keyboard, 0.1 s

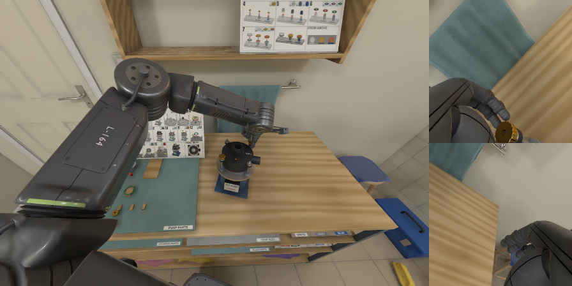R 477 233 146, 0 100 0, 31 0 95, 81, tips 13 -10 103, 18 89 104, 3 90 105, -11 90 102, -24 88 86. L 151 390 435, 1 100 0, -9 0 -100, 25, tips 12 -20 105, 20 -58 105, 5 -58 105, -8 -33 55, -18 -33 50. Base. Head 18 42. Camera 615, 0 67 74, 100 0 0

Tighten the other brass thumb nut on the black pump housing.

L> x1
